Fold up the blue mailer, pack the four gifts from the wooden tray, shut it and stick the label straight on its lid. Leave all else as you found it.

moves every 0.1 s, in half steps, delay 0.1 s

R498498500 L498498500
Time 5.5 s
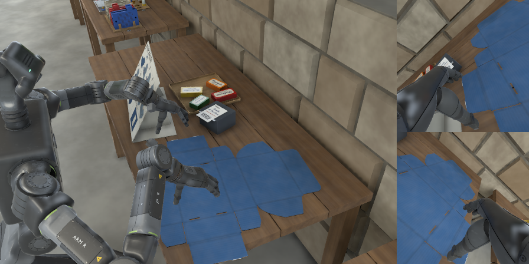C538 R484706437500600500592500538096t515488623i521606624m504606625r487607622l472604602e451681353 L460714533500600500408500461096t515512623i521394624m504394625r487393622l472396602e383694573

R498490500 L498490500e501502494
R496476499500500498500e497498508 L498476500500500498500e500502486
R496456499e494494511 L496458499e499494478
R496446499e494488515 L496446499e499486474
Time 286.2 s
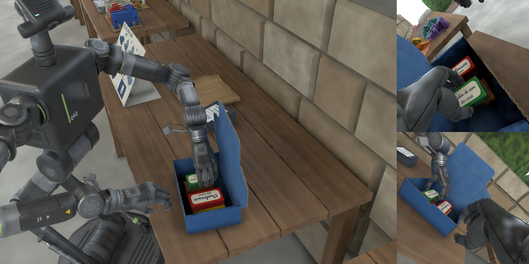C538 R457707428538591519581458541031t515524624i521570625m504569626r488570621l473572610e354653372 L487730478500600500478500598049t514488624i521424625m504424625r487424622l472427609e465684577

L500498502
hold
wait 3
L497498506
hold
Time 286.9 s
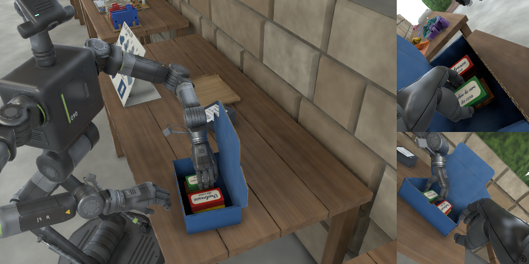C538 R457707428538591519581458541031t515524624i521570625m504569626r488570621l473572610e354653372 L487731478500600500478500598049t515488625i521424625m504424625r487425622l472427609e465684577

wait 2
Lt500489499i500505499m500504499r500501500
Lt500499500i500501500m500501500r500501500
Lt500501500i500499500m500499500r500499500l500499500
Lt500501500i500498500m500498500r500498500l500498500
Lt500501500i500498500m500497500r500497500l500497500
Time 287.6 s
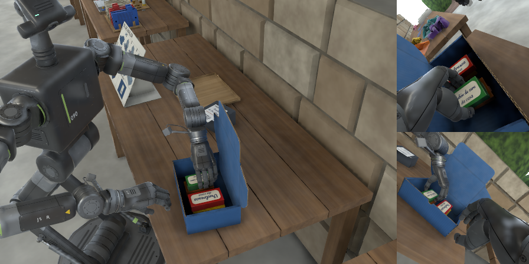C538 R457707428538591519581458541031t515524624i521570625m504569626r488570621l473572610e354653372 L487731478500600500478500598052t515490625i521423625m504423625r487424622l472427609e465684578

Lt500502500i500497500m500497500r500497500l500496500
Lt500506500i500492500m500491500r500490500l500488500
Lt500511500i500487500m500487500r500485500l501484499
Lt500511500i500486500m500486500r500485500l501485498
Lt500506500
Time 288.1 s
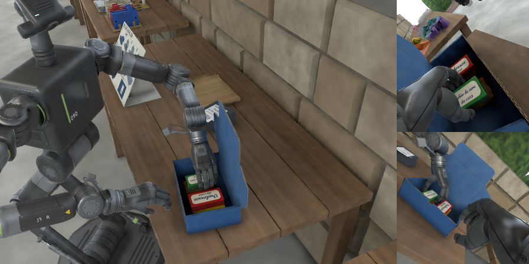C538 R457707428538591519581458541031t515524624i521570625m504569626r488570621l473572610e354653372 L487731478500600500478500598067t515496625i521413626m504413626r487413622l472413609e465684578

Lm500493500l500495498
Lr501499500
L500496502
L500490502
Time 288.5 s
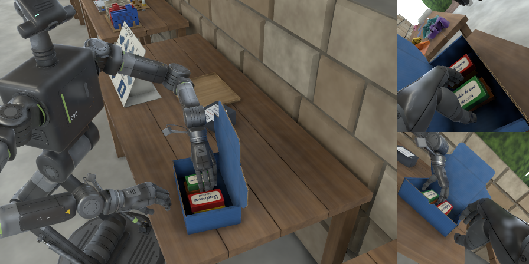C538 R457707428538591519581458541031t515524624i521570625m504569626r488570621l473572610e354653372 L487731478500600500478500598083t515502625i521405626m504404626r487404622l473404607e465684578

L500478502
L500466502m501500500
L500450502m500501500
L500434502
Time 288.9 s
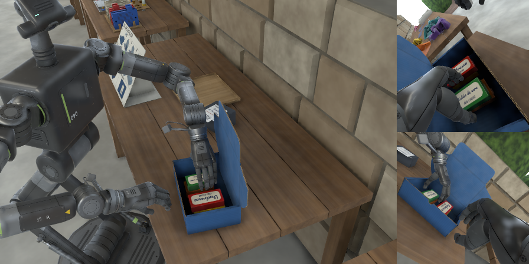C538 R457707428538591519581458541031t515524624i521570625m504569626r488570621l473572610e354653372 L487727478500600500478500598083t515502625i521405626m504403626r488404622l472403606e466683578

L498430502m500501500
L498440502
L498460502
L500480502
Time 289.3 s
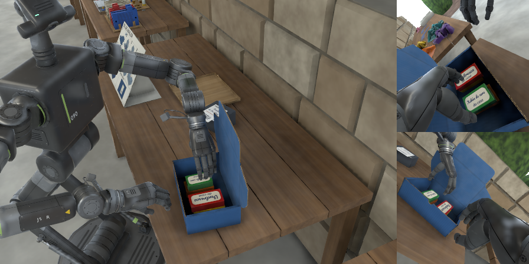C538 R457707428538591519581458541031t515524624i521570625m504569626r488570621l473572610e354653372 L487715478500600500478500598083t515502625i521405626m504404626r488404622l472403606e468678578

hold
hold
L500498502
B500495504
B500486513
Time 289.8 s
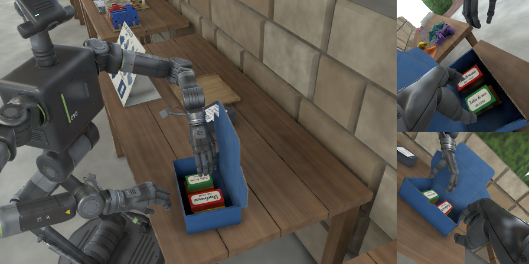C538 R457707428538591519581458541031t515524624i521570625m504569626r488570621l473572610e354653372 L487712478500600500478500598083t515502625i521405626m504404626r488404622l472403606e469677578

L498498500 B501476523
B502467532
B502457540
B502451546
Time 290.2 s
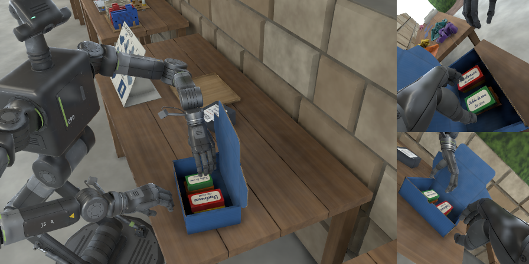C538 R459707426536591521578458546031t515524624i521570625m504569626r488570621l473572610e360653362 L486712477500600499472501596083t515502625i521405626m504404626r488404622l472403606e462677575

B503445551
B504442555
B504441556
B504440556
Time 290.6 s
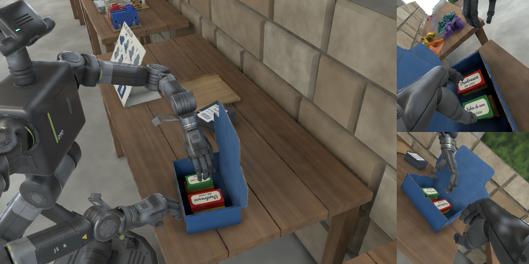C538 R465707416533591526570458557031t515524624i521570625m504569626r488570621l473572610e377653340 L484712472500600500458500591083t515502625i521405626m504404626r488404622l472403606e446677565

B504443554
B503447550
B502454544
B502461537
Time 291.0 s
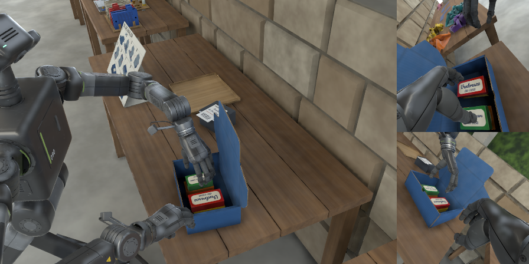C538 R474707408528591532560458568031t515524624i521570625m504569626r488570621l473572610e399653318 L484712465500600500444500583083t515502625i521405626m504404626r488404622l472403606e430677552

B502470529
B501478521
B500489510
hold
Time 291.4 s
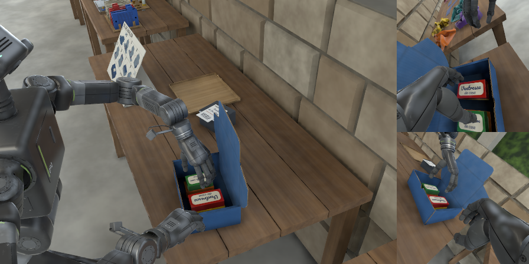C538 R479707404525591534554458573031t515524624i521570625m504569626r488570621l473572610e413654308 L484712463500600500436500577083t515502625i521405626m504404626r488404622l472403606e422677544

hold
hold
hold
hold
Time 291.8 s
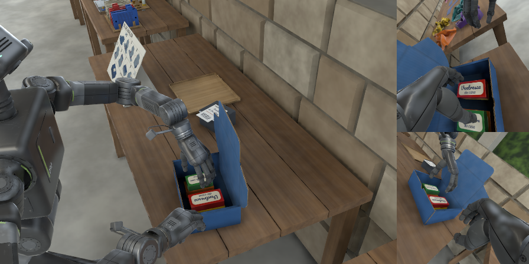C538 R479707405525591534553458573031t515524624i521570625m504569626r488570621l473572610e414654308 L483712463500600499436500577083t515502625i521405626m504404626r488404622l472403606e422677543

hold
hold
hold
R499494506t500501500m500499500 L497498506498498500500t500501500
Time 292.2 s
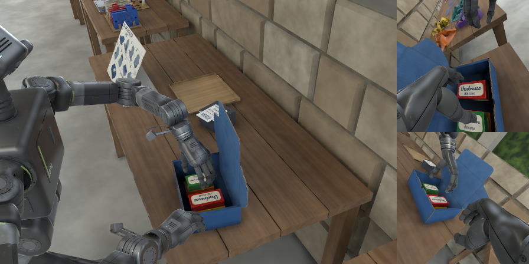C538 R479707404525591534553458573031t515524624i521570625m504569626r488570621l473572610e413653307 L484712462500600500436500577083t515502625i521405626m504404626r488404622l472403606e422677543

R506482519498504502500r500497500l500497500 L491494525490492501500t500495500i500505500m500506500r500506500l500505502
R514464534498510502500t501508498i500497499m500497499 L483490550480484499500t500490500i500511500m500511500r500511500l500510503
R525442556497518504500t500502500i500499500m500498500r500499500l500498500 L473484583466474500500t500490500i500511500m500512500r500511500l500510502
R533424573496526503500t500503500i500499500m500499500r500499500l500499500 L466480606454466500500t500491500i500511500m500512500r500511500l500510501
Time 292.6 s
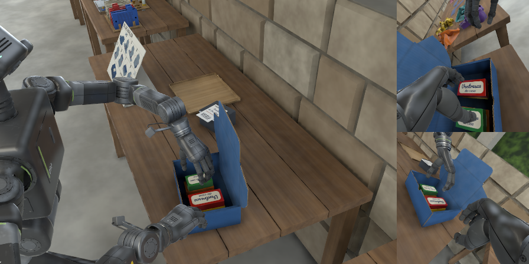C538 R481704407525591533556459572027t515526624i521569625m504568625r488568621l473570610e416654309 L482711467500600493432505573072t515497625i521410626m504410626r488410622l472409608e417678548

R541410584496530503500t501511497i500495499m500497499 L468478621445458501500t500491500i500511500m500512500r500512500l500512500
R543406588496530503500t500500501i500498501m500499500 L474478622441454502500t500491500i500512500m500512500r500512500l500512500
R547406589495530505500t500504499i500498500m500498499e611484595 L487476615441450504500t500491500i500507500m500506500r500505500l500504500
R545408589495530505500t499493502i500501501m500501501e607466611 L502474607443450505500t500490500i500506500m500505500r500505500l500504500
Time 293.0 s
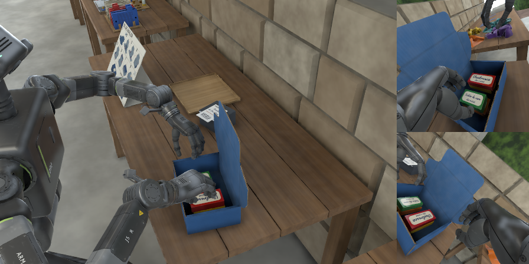C538 R489687423528593525570463561016t516534623i521565625m504565625r488567621l473569610e435657321 L477707489506591459415527545046t515486625i521425626m504425626r488425622l473424609e390678565

R547408587496532503500e595454621 L516474597443448507500t500498499m500502499
R547410585498532502500e578448625 L524476592444448509500t500493498i500507499m500505499
R549408587498530502500 L531474587444448509500t500499500i500501500m500501500
R545414585498528502500 L532476581446450509500t500493499i500503499m500501500
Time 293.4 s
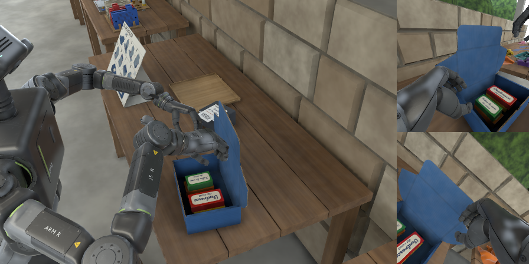C538 R500669441529594517583467545023t515528624i521566626m504566626r488567621l473569610e455648345 L480701508523568431405531499032t515478624i521431625m504430625r488430622l472428609e373673570

R536434565498522502500 L524480562457460506500t500500501i500498500m500499500
R525456544498516500500 L516484544469470504500i500498500
R520470529500512500500 L514486532475476505500
R520472529500512500500 L514484528475476505500e508452515
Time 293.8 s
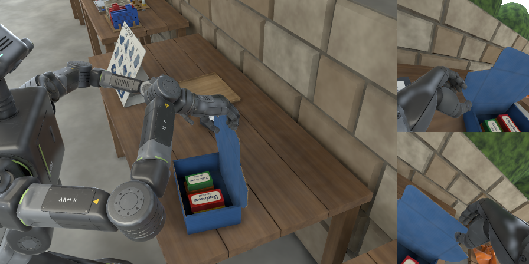C538 R508655456529595510590469531024t515527625i521566626m504566626r488567621l473569610e462639366 L486697522542546422409520463029t515476624i521432625m504431625r488430622l472428609e369671571

R521482525500508500500 L516484528475476503500e516440514
R518502516 L518484533473476503500e517446510
R517518506500502498500 L520490533475474507500
R514522502 L523488527475476505500
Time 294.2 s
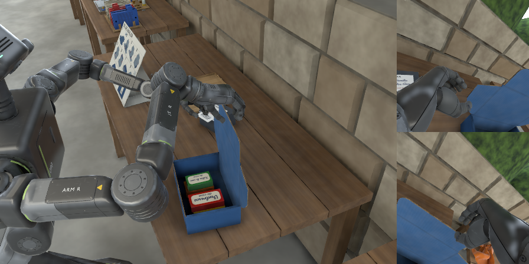C538 R512652461529595508592470526024t515527625i521566626m504566626r488567621l473569610e463636375 L490693529554533423417510445031t515476625i521431625m504431625r488430622l472428609e372661574

R508514499 L529492506485484504500
L534496486
L526496483498498500500
hold
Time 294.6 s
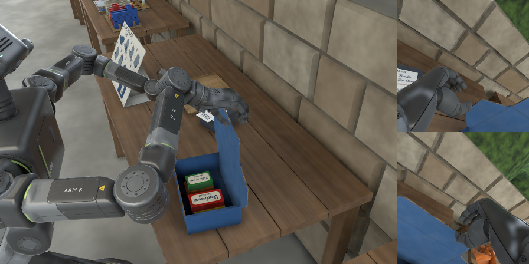C538 R514655462530595508592469525024t515527625i521566626m504566626r488567621l473569610e463638375 L497691532563526426424500435031t515476625i521431625m504431625r488430622l472428609e378657573

L498498498500500500500
hold
hold
L499496496
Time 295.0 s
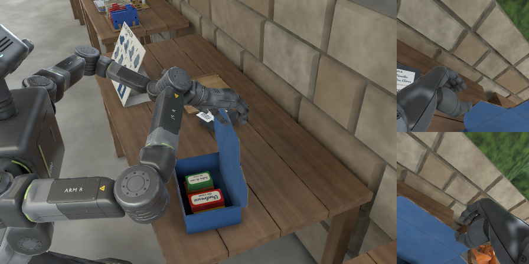C538 R514655462530595508592469525024t515527625i521566626m504566626r488567621l473569610e463638375 L498692531563526426424500435031t515476625i521431625m504431625r488430622l472428609e379658573

hold
R499496494
R499496494
hold
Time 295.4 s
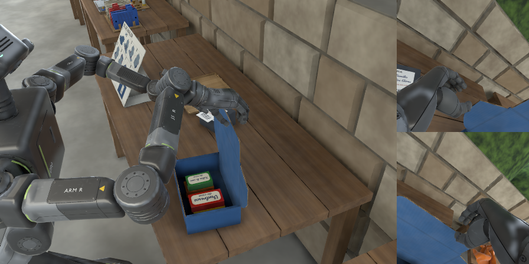C538 R514655461530595508592469525024t515527625i521566626m504566626r488567621l473569610e463638375 L498692531562526426424500435031t515476625i521431625m504431625r488430622l472428609e379658573

hold
R499520496t500504500i500496500m500496500r500498500l500496500
R499540496500500498500t500506500i500494500m500494500r500495500l500494500e501518492
R499546496i501494500m500494500l500494499e501518494
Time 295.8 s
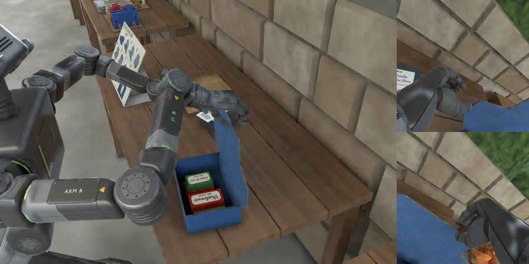C538 R514658461530595508592469525020t515529625i521564626m504564626r488566621l472567610e463639375 L498692531562526426424500435031t515476625i521431625m504431625r488430622l472428609e379658573

R498536498t500505500i501494500m500494500r500495500l500494499
R498524498t500505500i500494500m500494500r500495500l500494500
R496514497502500498500t500505500i500494500m500494500r500495500
R493502495503500496500t500505500i500493500m500494500r500495500l500495500
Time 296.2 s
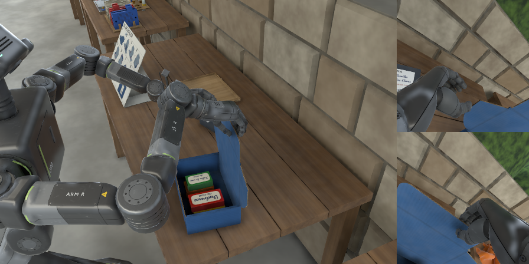C538 R515665461531595508591468525006t515536625i521557626m504556626r488559621l472559609e463643373 L498692531562526426424500435031t515476625i521431625m504431625r488430622l472428609e379657573

R489500494501500496500t500505500m500495500r500495500l500494500
R487498494501500492500t500502499i500497499m500498499r500494500l500494500
R483500494504500486500t501510496i499494497m500498498r500491500l500493500
R471502490507500479500t502519492i499490495m501497497l501499500
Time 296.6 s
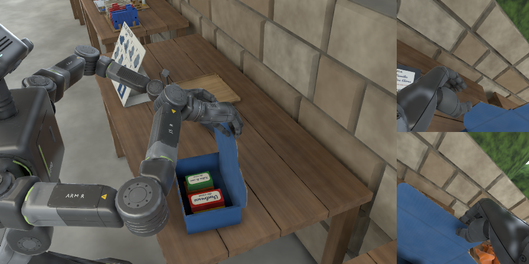C538 R513665461535593509590464525001t515536625i521553626m504552626r488553622l472553610e463644372 L498692531562526426424500435031t515476625i521431625m504431625r488430622l472428609e379657573

R461504487508500471500t503526490i499490495m501495498l501499499
R453508486511500465500i499492496m500496498r501497498l501499499
R451510486511500463500t503524491i499492496m500497499r501496498e496526481
R455512486511500463500i499492496r501497498l500499500e496526485
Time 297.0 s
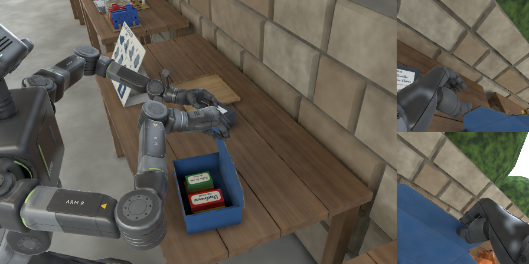C538 R505666459554583515580444522000t515536625i521551626m504550624r488549622l472552609e462648367 L498692531562526426424500435031t515476625i521431625m504431625r488430622l472428609e379658573

R461512487511500461500i499492496m500498499e495532491
R465514489511500461500e495538495
R469518490511500461500e496540499
R475518491511500461500i499492496r500498499l501498499e496538503
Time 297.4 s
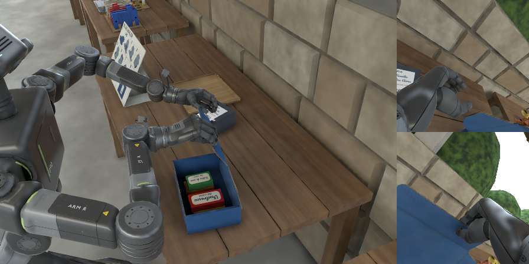C538 R498668457573565520563424518000t515536625i521551626m504550624r488549622l472552609e461654365 L498692531562526426424500435031t515476625i521431625m504431625r488430622l472428609e379658573

R477520491513502459500e495540505
R481522491513502459500e495540509
R483524494511500461500
R487526494511500463500
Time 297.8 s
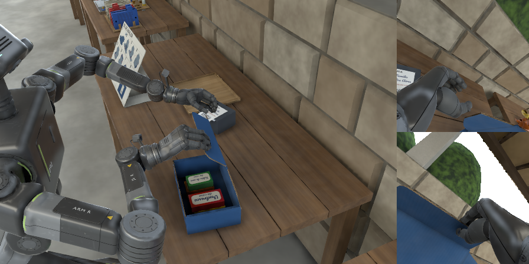C538 R494672456588541524540409511000t514536625i520551626m504550624r487550622l472552609e460662365 L498692531563526426424500435031t515476625i521431625m504431625r488430622l472428609e379657573

R491528495511500465500
R495530495510500467500
R497532496510500469500
R501534496507500475500e488544513
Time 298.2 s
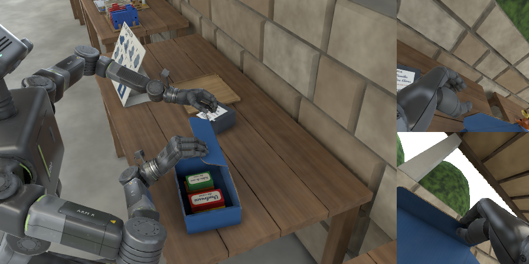C538 R492676456595518526517402505000t514537625i520550625m504550625r487550622l472551609e459670367 L498692531562526426424500435031t515476625i521431625m504431625r488430622l472428609e379658573

R504534499507500479500t504524490i500494496m501497498r501496498l500499500e487544508
R506534499504500486500
R508530499503500492500
R508518499t503521491i500491496m500494497
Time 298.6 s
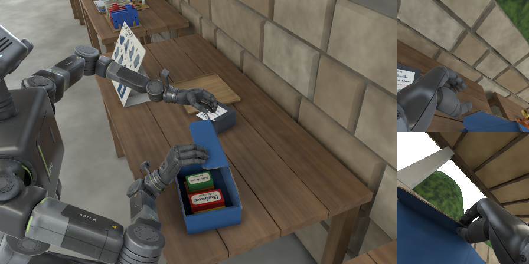C538 R492682456596504526504400501000t515539624i520552625m504552625r487551622l472551609e457677369 L498691531563526426424500435031t515476625i521431625m504431625r488430622l472428609e379658573

R506510499
hold
hold
hold
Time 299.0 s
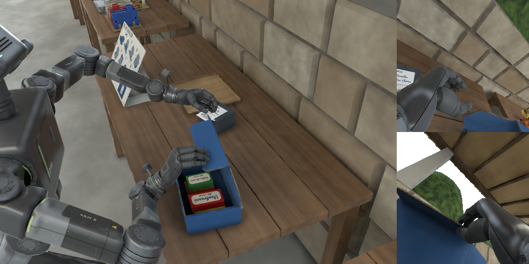C538 R492683456596503526503400501000t515539624i521552625m504552624r487551622l472551609e456679370 L498692531563526426424500435031t515476625i521431625m504431625r488430622l472428609e379658573

R506484499497500508500t501511496i499496498m500497499r500498499
R512466500496500518500t500501500i499500500m500499500r500499500
R520454503495500526500t500499500i500501500m500501500r500501500l500501500
R526452503492500531500t500499500i501502500m500502500r500502500l500502500e512456485
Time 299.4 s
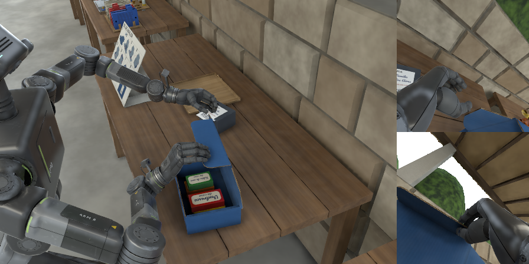C538 R494679456596511526511401503000t514537625i521552625m504552625r487551622l472551609e457676368 L498692531562526426424500435031t515476625i521431625m504431625r488430622l472428609e379658573

R528454504491500535500t500499500i501503500m500503500r500503500l500502500e514450488
R522460503491500535500t500498500i500503500m500503500r500503500l499502500
R512464500491500535500t500492499i500509500m500509500r501508499l499513500
R501462496492500533500t501485499i500514500m500514500r501513500l501520499
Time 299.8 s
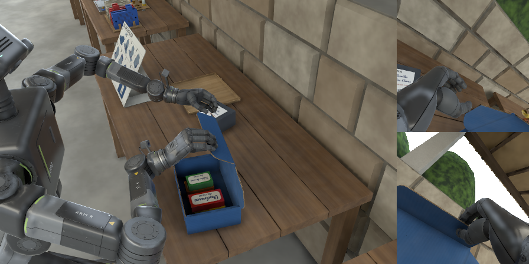C538 R499672457590536524535407509006t514535625i521556625m504555624r487555622l472555610e459668366 L498692531562526426424500435031t515476625i521431625m504431625r488430622l472428609e379658573

R481456489492498531500t501489500m500512501r500510499l501514499e505462491
R469454476496498528500t500495500r500509500l501507499e503460480
R492470440511496526500l500501500e484476433
R525492402527496528500t500501500m500501500e460494386
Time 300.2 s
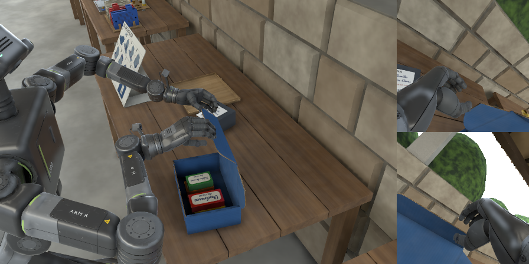C538 R495664454580555524554417513031t515523624i522569625m504569625r488568621l473572609e460660363 L498692531562526426424500435031t515476625i521431625m504431625r488430622l472428609e379658573

R548508379535494527500e436504358
R555514376539494527500e421500361
R557522384544492530500e413500378
R558530393554492537500e411502396
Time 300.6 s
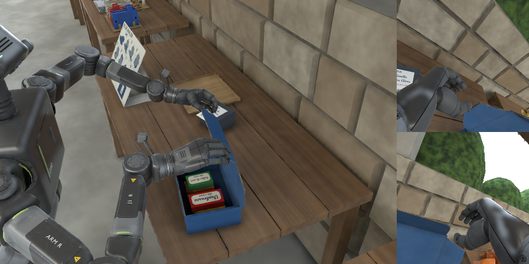C538 R504666431567561542569428496030t515524624i522569625m504569625r488570622l472572609e448659337 L498691530562526426424500435031t515476625i521431625m504431625r488430622l472428609e379658573

R554540408559490540500e421508423
R550544426559490540500e440506448
R548552438559490542500
R547554448559490542500
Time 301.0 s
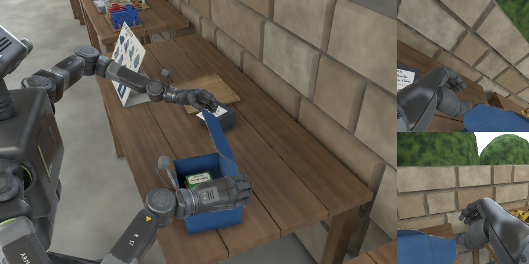C538 R515675415546554570587456477030t515524624i522569625m504569625r488570622l472572609e432660320 L498692531563526426424500435031t515476625i521431625m504431625r488430622l472428609e379658573

R538558471557492540500
R529562496550492535500
R516558516539494527500
R509546523528496518500
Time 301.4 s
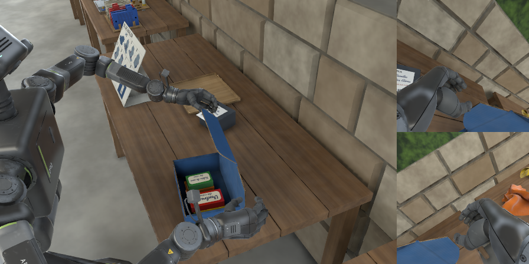C538 R522687411529533590596492472030t515524624i522569625m504569625r488570622l472572609e429666319 L498691531562526426424500435031t515476625i521431625m504431625r488430622l472428609e379658573

R502526516515498508500
R499508506
hold
hold
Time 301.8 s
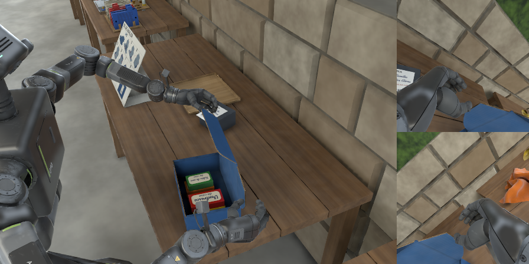C538 R523692414526526593596500473030t515524624i522569625m504569625r488570622l472572609e430673322 L498692531562526426424500435031t515476625i521431625m504431625r488430622l472428609e379658573

hold
hold
hold
R498498502
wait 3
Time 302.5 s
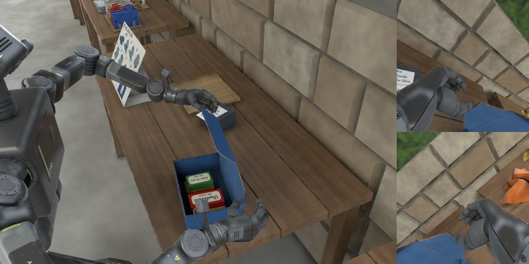C538 R523691414526526593596500473030t515524624i522569625m504569625r488570622l472572609e430673322 L498692531562526426424500435031t515476625i521431625m504431625r488430622l472428609e379658573

R495498524500494500500t500505500i499496500m500495500r500495500l500495500 L501498474500506500500t500494499i500504500m500504500r500506500l500505500
R490498547500490502500 L507498448500512500500
R487498557t500505500i500496500m500495500r500495500l500495500 L510498439t500495500i500505500m500504500r500506500l500505500
R487498551500498500500t500504500i500496500m500495500r500495500l500495500 L509498449t500497500i500504500m500504500r500506500l500505500
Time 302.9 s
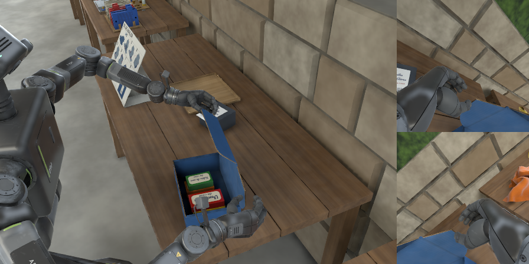C538 R522691419523526594597500476024t515527624i521566625m504566625r488566622l472568609e433673324 L499691526560526424421500438024t515472624i521434625m504433625r488434622l472432609e381658572

R489498537t500504500i500496500m500495500r500495500l500495500e514510518 L505496460t500497500i500504500m500504500r500506500l500505500
R490496527t500504500i500496500m500495500r500495500l500495500 L504498472t500496500i500505500m500504500r500506500l500505500
R494496513t500504500i500496500m500495500r500495500l500495500 L502498484i500505500m500504500r500506500l500505500
R497498506t500504500i500496500m500495500r500495500l500495500 L499498492t500496500i500505500m500504500r500506500l500505500
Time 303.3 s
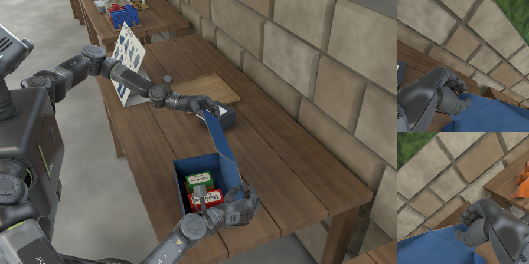C538 R520691427522526594597500477013t515532624i521561625m504560625r488560622l472562609e436675328 L501692517559526423420500439015t515468624i521439625m504438625r488441622l472438609e387657571

Rt500504500i500496500m500495500r500495500l500495500 Lt500496500i500505500m500504500r500506499l500506500
R498498500t500499500i500496500m500495500r500499500l500495500 Lt500501500i500505500m500504500r500501499l500506500
Rt500499500i500495500m500495500l500495500 Li500505500m500505500
R496498499i500495500r500501499 Li500505500m500505500
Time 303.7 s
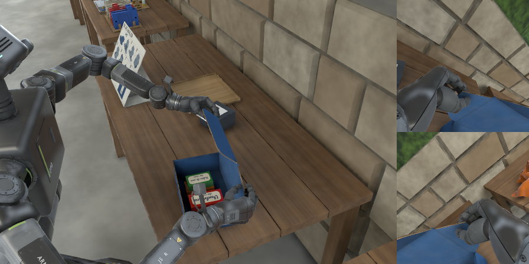C538 R520691428522526594597500477006t515534625i521557625m504554626r488556622l472556609e436675328 L501692516559526423421500439007t515466625i521445626m504443625r487445622l472445609e387657571

R488500500500510500500i500495500m500499500 L491496495500490500500m500505500
R480500501500524500500t501510498i500498499m501498499r500499500l501496500 L483498492500478498500t500494499i500503499m500500499
R471500504500532500500t501518494i499495496m501496497r500499500l501498500 L475498489500466498500t501485496i499507497m500502498r500502499l500501500
R465500506502538500500t502523491i499493495m501494496r500498499l501497499 L470500484500462500500t502478492i499510495m500504497r500503499l500504500
